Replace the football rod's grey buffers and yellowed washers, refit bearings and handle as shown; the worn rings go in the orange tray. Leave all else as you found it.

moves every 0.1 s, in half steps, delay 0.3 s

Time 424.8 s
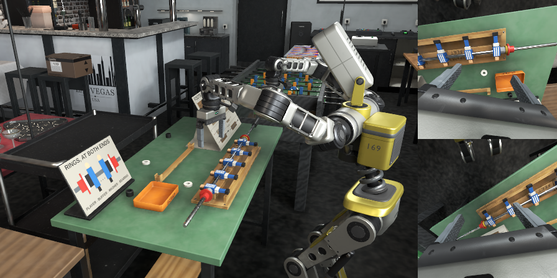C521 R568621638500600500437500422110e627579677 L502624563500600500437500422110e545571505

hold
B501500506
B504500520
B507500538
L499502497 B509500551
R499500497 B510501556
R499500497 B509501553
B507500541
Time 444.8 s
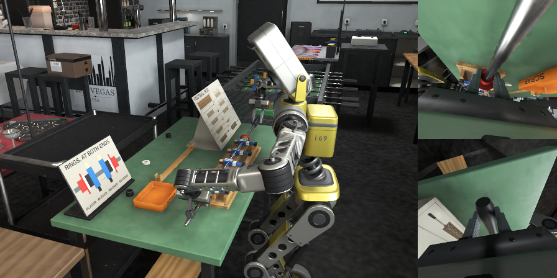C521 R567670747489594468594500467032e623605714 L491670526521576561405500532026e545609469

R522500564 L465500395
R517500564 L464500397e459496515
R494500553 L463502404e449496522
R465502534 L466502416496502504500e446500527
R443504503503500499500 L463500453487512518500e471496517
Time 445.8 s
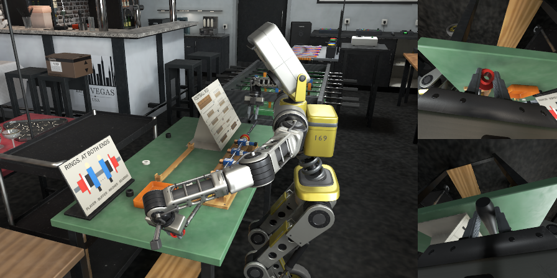C521 R559671760490595470595500467032e609607721 L471670488512588546413487547026e534607474

R494524486 L458496535464534551500
R497524496 L457496537464534551500
R500514500 L457496537464536551500
L458494535464536551500
L458496535464536551500
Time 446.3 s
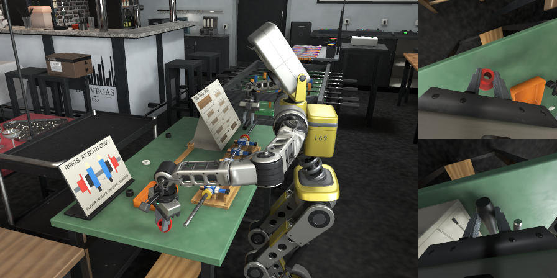C521 R554677751490595471595500467032e611606720 L459670498477596514444475579026e540606471

R500500500 L456496539464536551500
L457498541464536549500
L460500540466532546500
L472512531477522533500e479504510
Re503508499 L482524518488512519500e478500509
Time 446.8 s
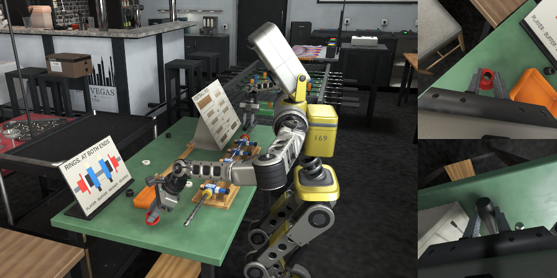C521 R554677751490595471595500467032e611606720 L447669509436577499485489598026e540608471

L491530505494506508500
L498528499
L501520498
hold
hold
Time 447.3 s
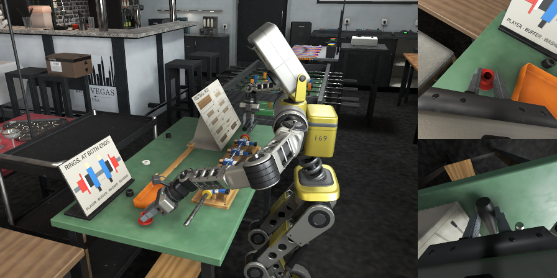C521 R554677751490595471595500468032e611607720 L442675514424564499498500600026e535609473

R500500500500500500516 L500502500500500500514
hold
hold
hold
R500494500 L500494500
R498472499 L504470502501498498500
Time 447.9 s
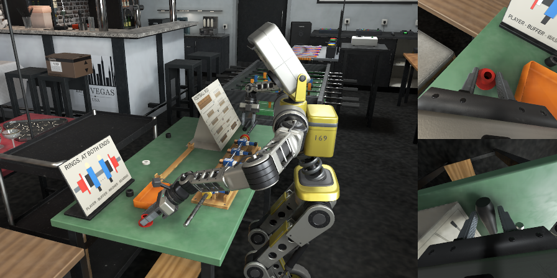C521 R554677751490595471595500468048e611607720 L442676514424564498498500600040e535609473

R498446495 L510444503505496494500
R497438474497500501500 L522440509518484478500
R496444449492500503497 L539448517528470461514
R490458421487500505500 L557460528536466451500
R486468402484500505500 L570470535536466449500
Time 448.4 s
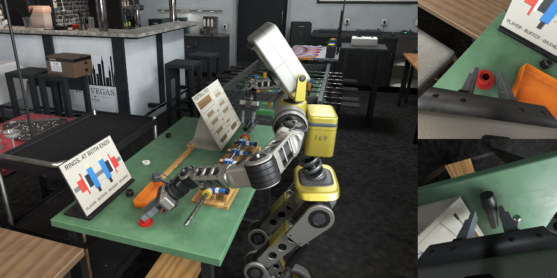C521 R554669750490595471595500467048e614606719 L444668514426568498495497600040e538607472

R487478391482500505500e535502484 L570484535536466449500
R487488386479500505500e529508486 L565494532536464449500
R485496386477500506500 L565498532536464449500
R486498384479500507500 L568502534536464449500
R486496384480500508500 L569504532536464449500
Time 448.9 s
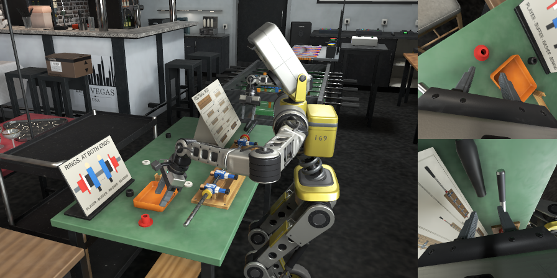C521 R551660725486590460594500467045e624606714 L461659522463593508458476587054e537603473

R486494388481500506500e513502491 L569502532536464449500
R487494404482500505500e509508495 L570500535536464449500e518510491
R490492421487500505500e505506498 L573498538536466451500e522508491
R493492443491500505500e501502498 L569492536532470458500
R495496464495500502500 L561490530528476462500
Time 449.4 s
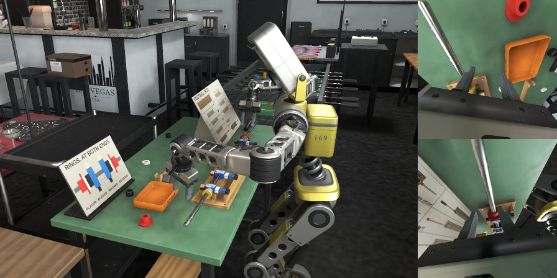C521 R547659695481581444595500467045e628606712 L479659531502594535421480558054e539605472

R497496483 L545492522520482472500
L527494513513488482500
L513496506
L504500502502498496500
hold
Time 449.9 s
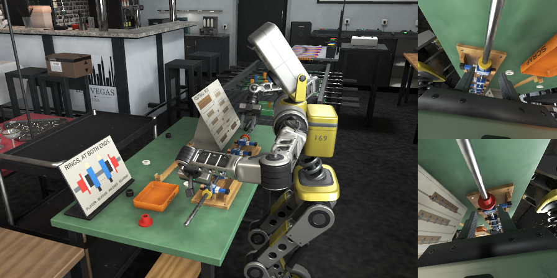C521 R546657683479577440595500467045e629606711 L495657539520578560406498534054e546607469

hold
R500524500 L500522500
R500548500 L502544501
R499554497 L501552503
R498548495 L503546504
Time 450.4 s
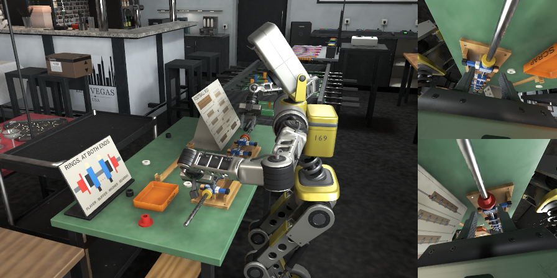C521 R546658684479577440595500467045e628606712 L496658539521576561405500532054e546608469

R496534489 L505532509
R495520487500500500500 L505520513
R497510492 L504510511
hold
hold
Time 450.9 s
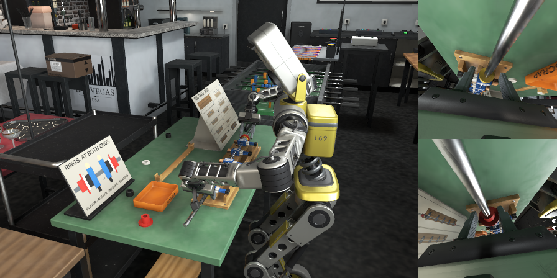C521 R545670682479577440595500467045e625606714 L497669541521576561405500532054e543609470

R500498500500500500460 L501498498500500500460
R500498500500500500460 L500500500500500500460
R500500500500500500470 L500500500500500500460
L500500500500500500490
L500500500500500500490
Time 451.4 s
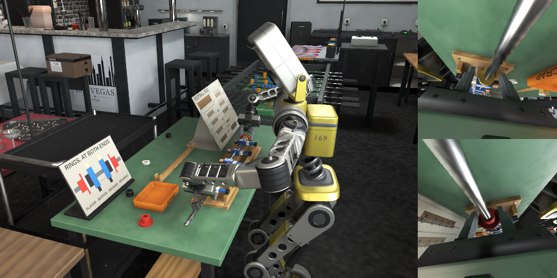C521 R545670681479577439595500467026e625606714 L497670542521576561405500532034e543609470

L500500500500500500490
hold
hold
hold
hold
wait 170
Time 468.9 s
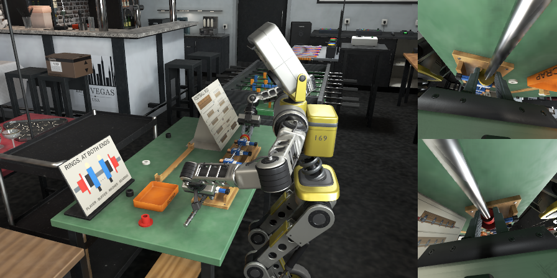C521 R545670681479577439595500467026e625606714 L497670542521576561405500532034e543609470

R510500529e514506494 L490500471
R521500562e516506490 L478500440
R528500583e516504490 L471500419
R532500594e510502494 L469500409e505498498
R534500599e503504499 L467500405
R534500597 L467500405
R534500597 L467502405
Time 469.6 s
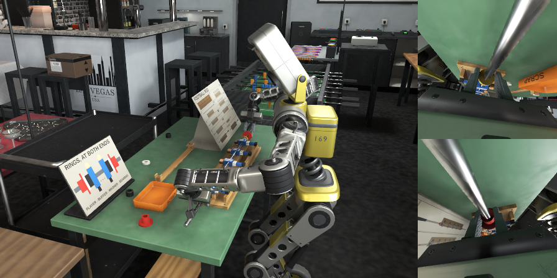C521 R550670698479577439595500467026e628607712 L491670525521576562405500532034e546609469

R534502599 L467502405
R534502599e474510516 L469500413
R532502598 L474500422
R532500598 L481500444
R533500596 L486498462
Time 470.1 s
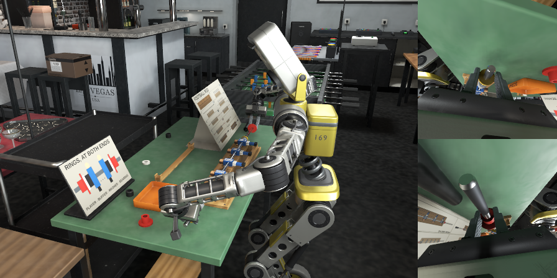C521 R560670725479576439595500467026e624608714 L482670500521576562405500532034e540609471

R533502592 L486482471
R533502581506498501500 L484466479496500500500e484486510
R535502551525488503500 L471470505478500505500e493476505
R535502520544478506500e569494474 L455484531460498509500e496472504
R534498499555472510500e604492453 L440494557446494514500
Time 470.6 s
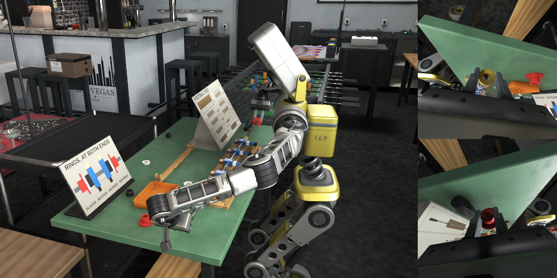C521 R569670751479577440595501468026e610609720 L478666489521577561405501532034e534608474

R531496491559470511500 L431498575438494516500
R530496488561470512500 L436496580436494517500
R530496484558470513500 L447496576434494516500
R530496479558468513500e586498417 L450496578431492517500
R527496478555470511500e577506413 L452494579436492517500e419472587
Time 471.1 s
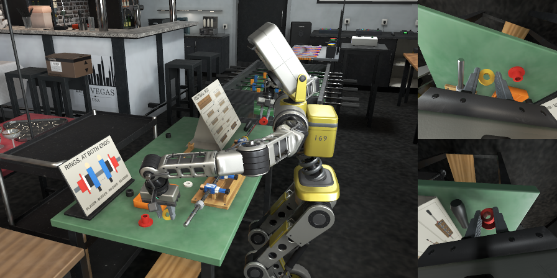C521 R579670751481596480598518498026e634606707 L462663504508598516404504527034e527599479

R516498481538480508500 L468496556455496514500
R508498488522488504500 L484500528474498507500
R504498493514492503500 L491500513485498504500
R503500495512494504500 L493498514485498504500
R505500494512494504500e510490480 L493500514485498504500
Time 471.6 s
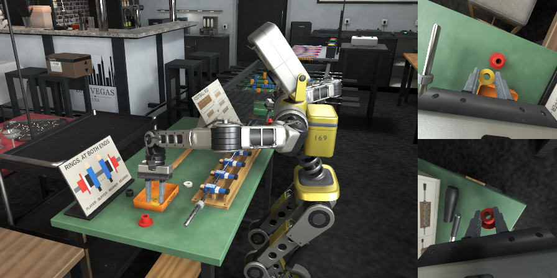C521 R584669747474595517594521529026e651606689 L452662521496595468402503521034e511593497

R505500494513494502500e506462483 L494500517485498504500
R504498493513492502500e496428489 L492500516485498504500
R501498494512492504500e477386497 L492498516485498504500
R504500496512494504500e452364507 L493498514487498503500
R504500496514494503500e442382509 L494498517487500503500
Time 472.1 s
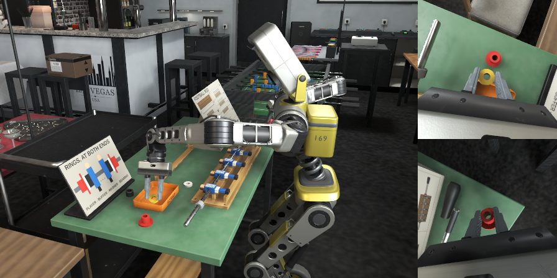C521 R585669745470592526591519537026e653598684 L450662525493589454402502518034e506592505

R502498496516492504500e445414508 L495500520489500504500
R499498497518492504500e451436509 L495500520490498502500
R498498495516492504500e444442515 L495500520490498502500
R493498492513490504500e411432527 L497500521490500502500
R496500496516490504500 L495500520490500502500
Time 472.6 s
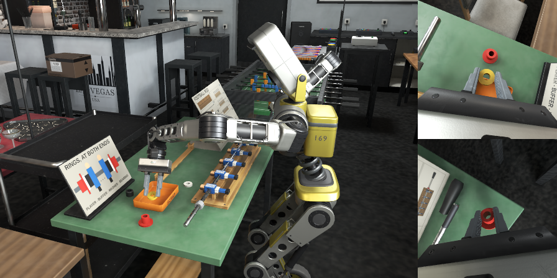C521 R586669744465586537588516546026e639570686 L448662530492583444401501517034e502592513

R499498497518492504500 L495500520492500503500
R494498499524488505500 L497498523489498504500
R482500500538480508500e453510541 L501498525485498504500
R478508500543480508500e466528550 L501500525485500504500
R483518503529488505500
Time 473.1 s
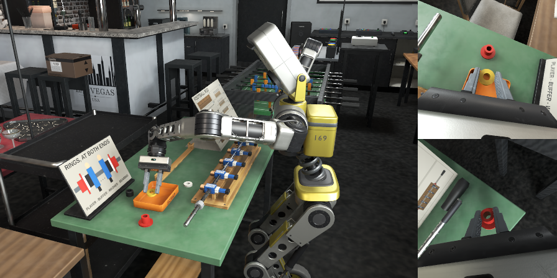C521 R585668743458578547582511556026e619558694 L447661536490577437401500516034e499593522

R490526502514494503500
R496530500
R498524499
R497512501
hold
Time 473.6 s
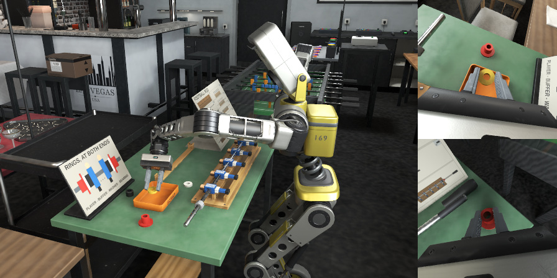C521 R581674743450564558575500566026e614567704 L447661539489572432401500516034e498593527

R500500500
hold
R500500500500500500514
R500500500
hold
hold
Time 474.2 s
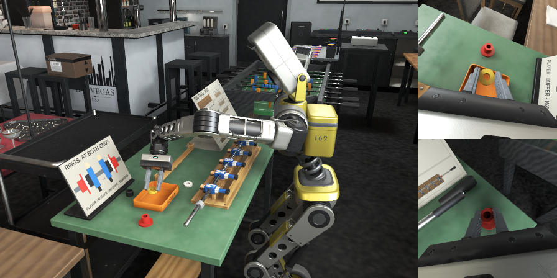C521 R581675743450564558575500566028e614568705 L447661539489572432401500516034e498593527

R500486500 L500510500
R497458501498500499500 L502532501
R492446503486506497500 L503550499
R490460502462518495500 L501552498
R492478503451524491514e502458452 L500544500
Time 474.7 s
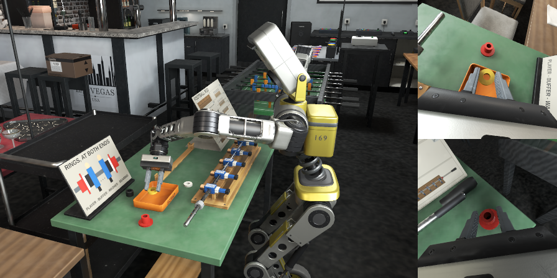C521 R581671743450564558575500566040e614564702 L448664539489572432401500516034e497595527

R496486504458522490500 L500528500
R497488505469518491500 L500516500
R499488506472516493500e601550476 L502512501
R498488504468518493500e570550494 L500510500
R491486500455522491500e535544515
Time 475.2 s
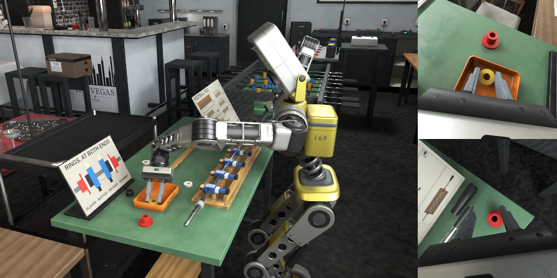C521 R578664744464584539586515549054e623558690 L448674539489572432401500516034e496601529

R488482496445528490500e504536533
R487482489439530488500e478526545
R483484480439530488500 L500500500
R476486468439528488500
R471488450439528488500
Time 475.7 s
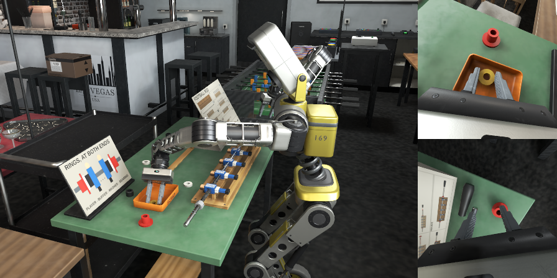C521 R576659744477597506596522519054e630568695 L448676539489572432401500516034e496602529

R465496427441530489500
R458500405441530489500
R452502394441530489500
R450504388449526490500
R449504390471514495500
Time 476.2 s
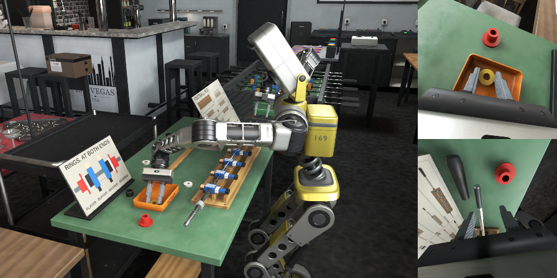C521 R567657728481588457597511480054e620573705 L448676539489572432401500516034e496602529

R449502392e500494496
R448500394e500492496
R449500399
R457500412
R465500427
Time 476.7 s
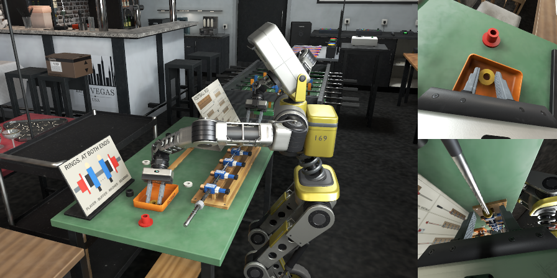C521 R553657697479577439594500467054e618573707 L448676539489572432401500516034e496602529

R474500449
R484500470
R494500486
R497500496
hold
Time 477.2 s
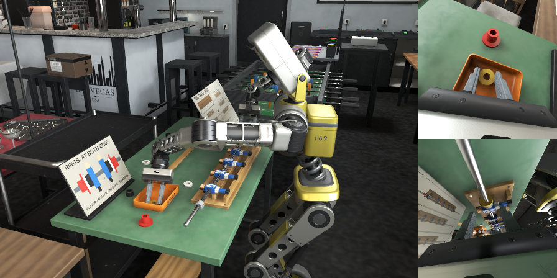C521 R544657680479577440595500467054e614572708 L448676539489572432401500516034e496602529

hold
L500500500500500500512
hold
hold
hold
R500506500 L500490500
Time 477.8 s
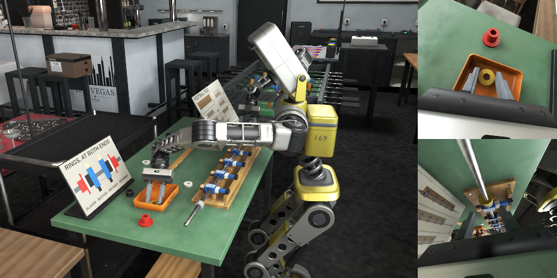C521 R544657679479577440595500467054e614572708 L448676539489572432401500516046e496602529

R501526503 L503462499
R503546504 L506442496504500497500
R500550500 L520452492519500494500
R498542495 L535472484536502491503
R497528487 L551482474546504489500
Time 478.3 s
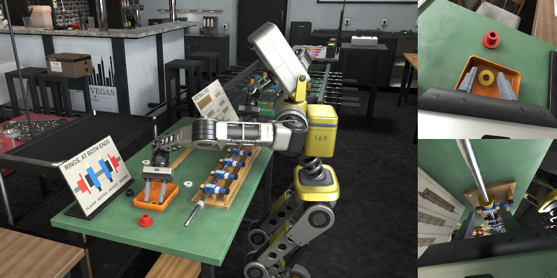C521 R544661680479577439595500467054e612575711 L448670539489573432401500516046e497598526

R497516487 L563486471554506486500
R497508492500500500500 L565488472563506485500
R499502497500500500460 L562490473569506483500
R500500500500500500460 L562490473570506481500e594530395
R500500500500500500460 L564488474571506482500e597534412
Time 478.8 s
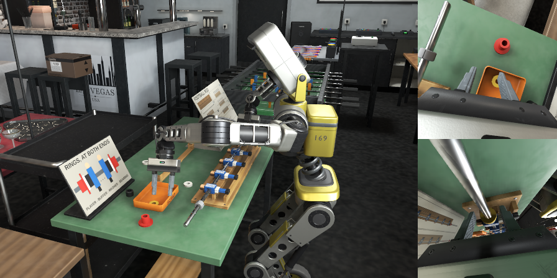C521 R544670677479577439595500468054e608579714 L461663533496594466402503520049e511594495

R500500500500500500490 L563488477571506482500
R500498500500500500490 L561488476566506484500
R499500502500500500490 L563486476559506485500
L561484476549506486500
R500500500 L542490483536504491500
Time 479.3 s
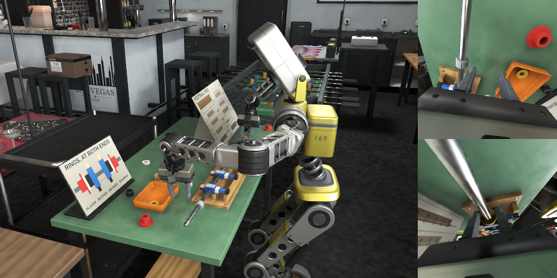C521 R544670677479577439595500468034e608579714 L478660526512594531404502528049e537604473

L525496490523502494500
hold
L503500499
hold
hold
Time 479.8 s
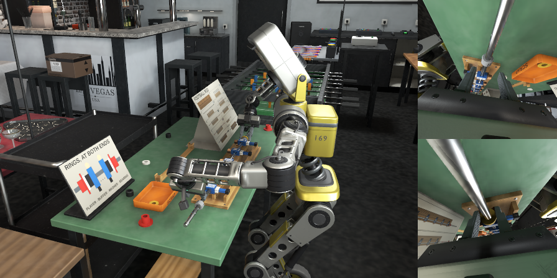C521 R544670677479577439595500468034e608579714 L489657521521576561405500532049e547608468

R509500527 L501524498
R520500559 L500546496
R526500578 L501552498
R530500588 L502548505
R532500594 L504536511
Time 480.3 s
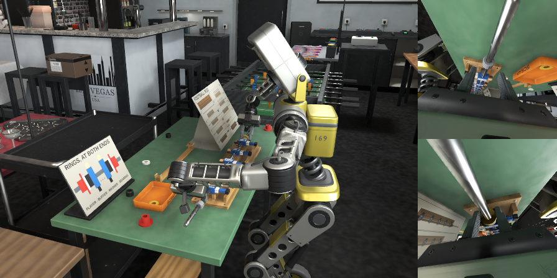C521 R546670684479576439595500468034e610579713 L490662521521576561405500532049e547609468

R532500594e510512503 L505520513
R533502592e505518507 L503508508
R531502591e498518508 L501502503500500500460
R531500591e492522512 L500500500500500500460
R533500592e491526513 L500500500500500500466
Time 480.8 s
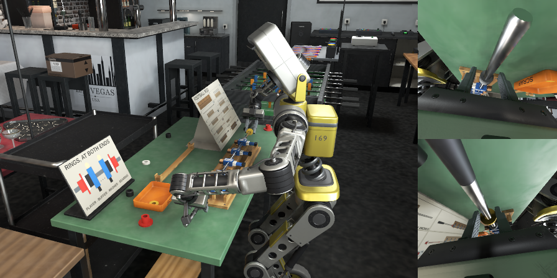C521 R554670709479576439595500468033e613581713 L490670523521576561405500532049e545609469

R532500594
R531500591
R528502583
R526500573
R519500556
